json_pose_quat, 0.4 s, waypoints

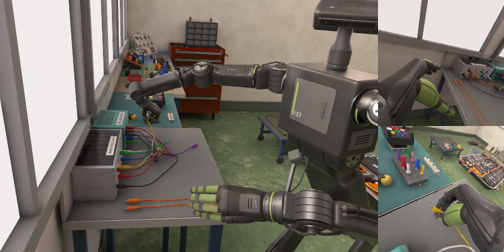R 421 -676 63, 7 -27 -96, -96 -29 1, 7, tips 16 38 125, 22 60 124, 4 61 124, -10 40 66, -21 39 60. L 526 161 191, -2 -85 -53, -96 17 -23, 96, tips 15 12 123, 21 -106 124, 4 -106 125, -13 -107 122, -28 -104 102. Base. Camera 872 685 602, -42 -83 -36, -90 42 6
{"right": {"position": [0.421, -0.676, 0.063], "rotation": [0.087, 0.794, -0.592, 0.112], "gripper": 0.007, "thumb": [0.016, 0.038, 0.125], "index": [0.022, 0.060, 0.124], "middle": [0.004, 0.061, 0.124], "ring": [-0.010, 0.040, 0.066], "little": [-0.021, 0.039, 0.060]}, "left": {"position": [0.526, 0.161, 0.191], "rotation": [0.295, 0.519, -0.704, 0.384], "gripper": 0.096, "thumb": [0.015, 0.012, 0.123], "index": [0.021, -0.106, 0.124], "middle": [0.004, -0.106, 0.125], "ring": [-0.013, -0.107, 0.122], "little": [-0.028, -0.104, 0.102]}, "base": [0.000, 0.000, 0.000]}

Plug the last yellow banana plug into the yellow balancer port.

{"right": {"position": [0.418, -0.681, 0.063], "rotation": [0.088, 0.797, -0.587, 0.113], "gripper": 0.000, "thumb": [0.018, 0.063, 0.115], "index": [0.021, 0.047, 0.119], "middle": [0.004, 0.053, 0.120], "ring": [-0.010, 0.040, 0.065], "little": [-0.021, 0.039, 0.059]}}
